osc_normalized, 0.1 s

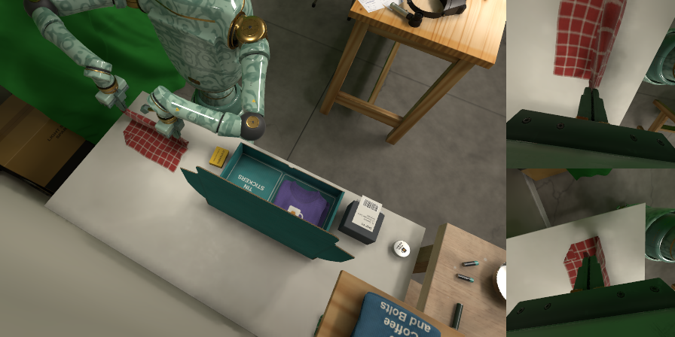R 428 -151 901, 0 -1 -100, -100 2 0, 2. L 431 106 903, 0 0 -100, -100 1 0, 2. Base. Camera 792 599 1864, -36 -17 -92, -46 89 2

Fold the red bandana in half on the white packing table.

[-0.010, -0.002, 0.074, 0.000, 0.000, 0.000, 1.00, -0.013, -0.007, 0.074, 0.000, 0.000, 0.000, 1.00, 0.000, 0.000, 0.000]
